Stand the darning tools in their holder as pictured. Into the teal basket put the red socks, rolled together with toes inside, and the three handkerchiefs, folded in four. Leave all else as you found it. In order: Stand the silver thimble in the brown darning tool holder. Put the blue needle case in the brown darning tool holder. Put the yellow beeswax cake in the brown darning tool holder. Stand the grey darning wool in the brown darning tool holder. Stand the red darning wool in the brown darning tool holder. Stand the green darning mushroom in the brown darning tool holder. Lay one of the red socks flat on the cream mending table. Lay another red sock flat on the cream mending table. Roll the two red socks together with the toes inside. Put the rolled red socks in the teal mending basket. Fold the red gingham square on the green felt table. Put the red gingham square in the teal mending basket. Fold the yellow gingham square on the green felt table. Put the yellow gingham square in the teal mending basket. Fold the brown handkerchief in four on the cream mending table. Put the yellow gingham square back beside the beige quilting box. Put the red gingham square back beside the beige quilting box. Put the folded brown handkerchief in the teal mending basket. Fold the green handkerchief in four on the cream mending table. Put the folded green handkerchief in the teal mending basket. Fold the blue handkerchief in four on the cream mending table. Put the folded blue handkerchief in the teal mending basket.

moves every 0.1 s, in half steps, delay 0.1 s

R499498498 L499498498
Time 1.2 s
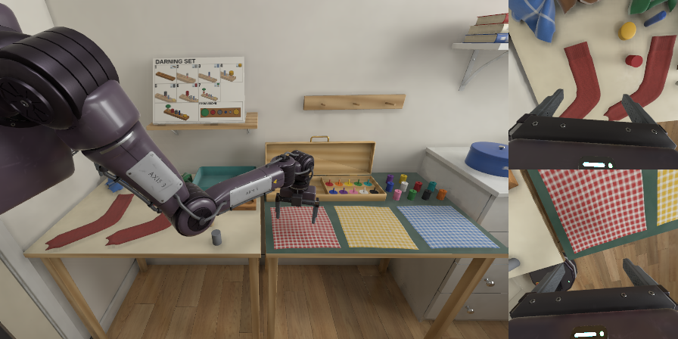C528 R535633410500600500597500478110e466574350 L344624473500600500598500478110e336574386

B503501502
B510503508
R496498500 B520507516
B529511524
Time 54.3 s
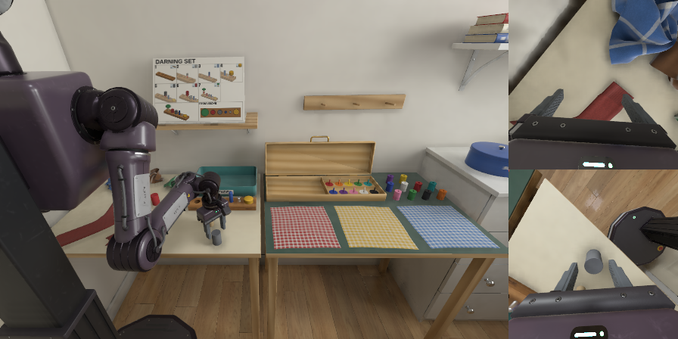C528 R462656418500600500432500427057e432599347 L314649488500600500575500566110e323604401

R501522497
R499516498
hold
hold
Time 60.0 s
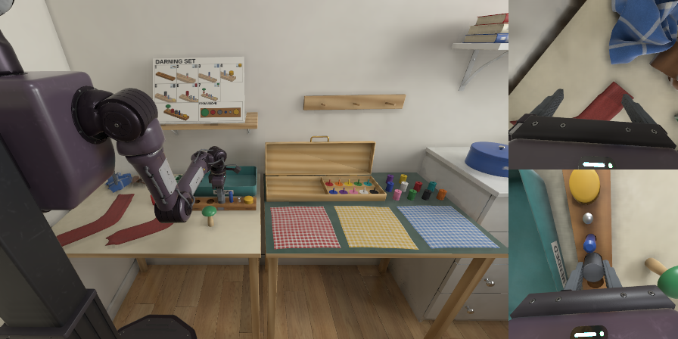C528 R459657476500600500498500400035e439605392 L314650488500600500575500566110e323604401

R499510498
R499508498
R499504498
hold
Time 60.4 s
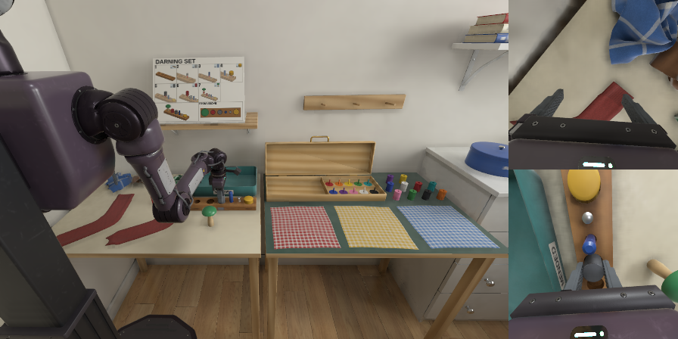C528 R459659476500600500499500400035e438605393 L314650488500600500575500566110e323604401

hold
R502500499500498500520
hold
hold
hold
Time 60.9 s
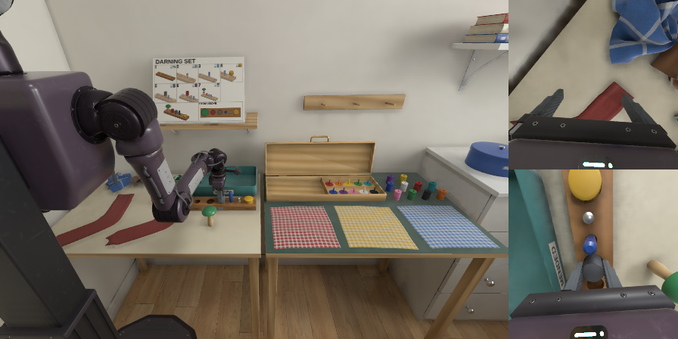C528 R459659476500600500499500400035e437605393 L314650488500600500575500566110e323604401

hold
R499498498
hold
hold
hold
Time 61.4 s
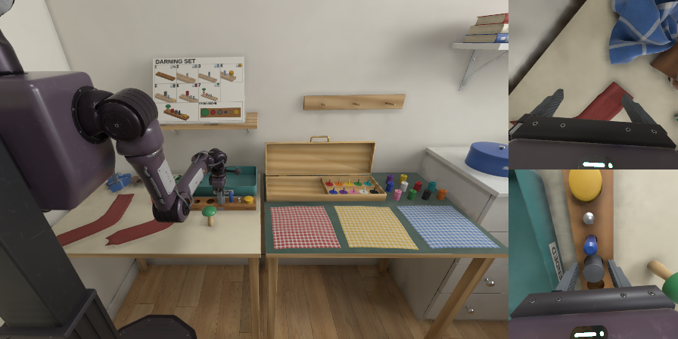C528 R459659476500600500499500400055e437605393 L314649488500600500575500566110e323604401

R488482500
R475466501
R458466499
R442474500
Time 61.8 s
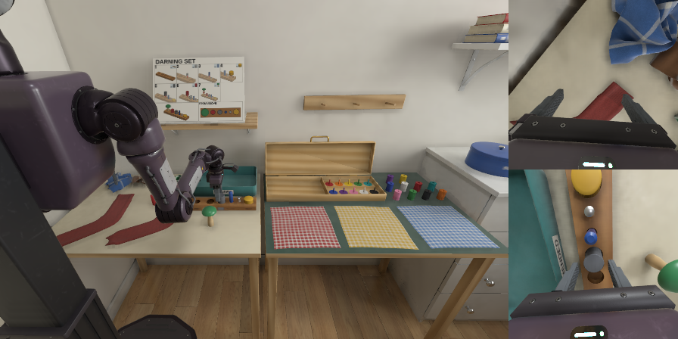C528 R456655477500600500499500400055e440605392 L314650488500600500575500566110e323604401

R429478502
R421482505
R417488505
R410490504
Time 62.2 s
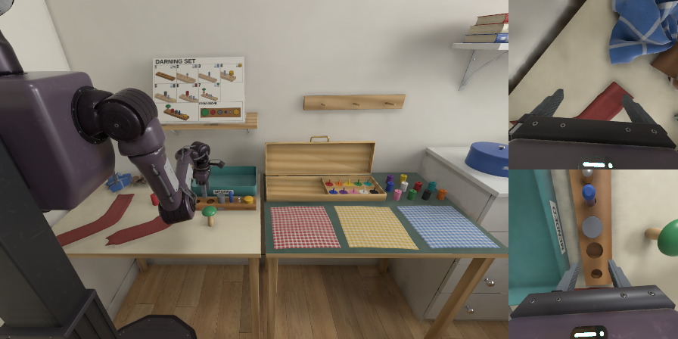C528 R440651478500600500499500400055e442605392 L314650488500600500575500566110e323604401

R407492504
R405496505
R405498505
R405498505
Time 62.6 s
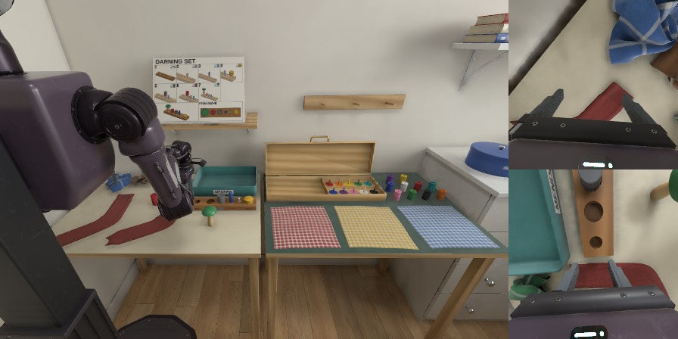C528 R419650479500600500499500400055e440604396 L314650488500600500575500566110e323604401

R407498504
R410500502
R415500501
R419502501
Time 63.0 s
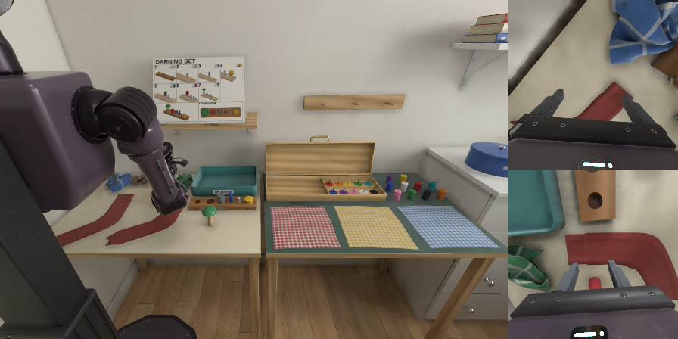C528 R399650480500600500499500400055e433603402 L314650488500600500575500566110e323604401

R425502503
R431502501
R442506500
R455508499
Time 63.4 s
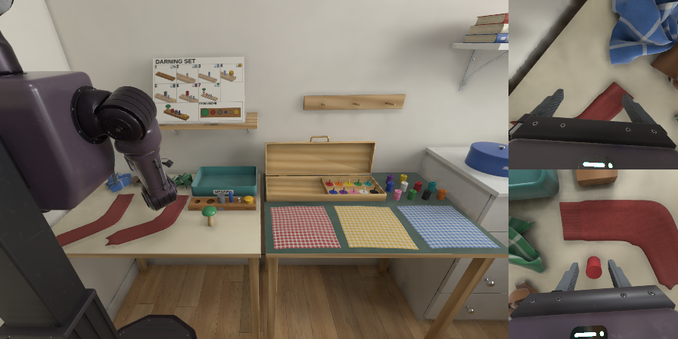C528 R383651481500600500499500400055e424601406 L314650488500600500575500566110e323604401

R476504498
hold
hold
hold
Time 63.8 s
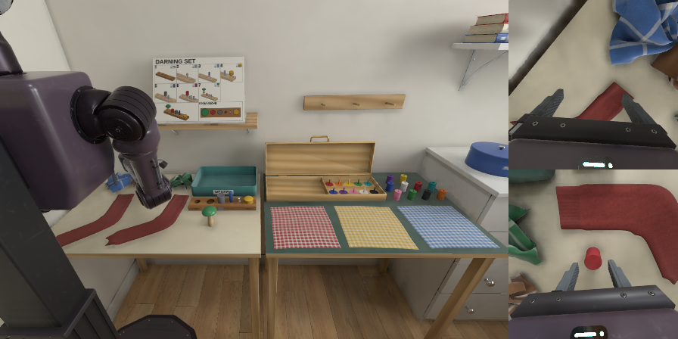C528 R378652481500600500499500400055e419600407 L314650488500600500575500566110e323604401

hold
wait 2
R503498498
hold
hold
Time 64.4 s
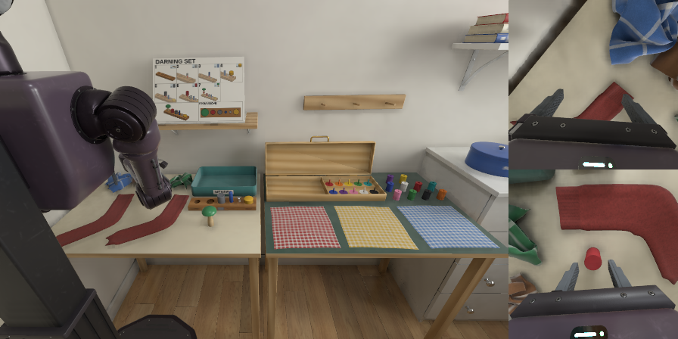C528 R378652481500600500499500400055e420601407 L314650488500600500575500566110e323604401

hold
hold
Re502504492
hold
Re502504487
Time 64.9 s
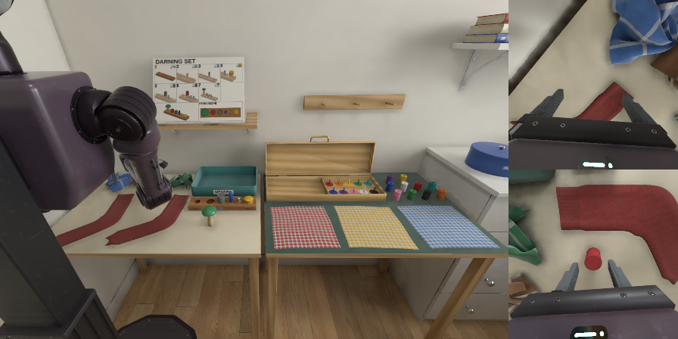C528 R378652481500600500500500400055e420601406 L314650488500600500575500566110e323604401

hold
Re502504487
hold
R502506496
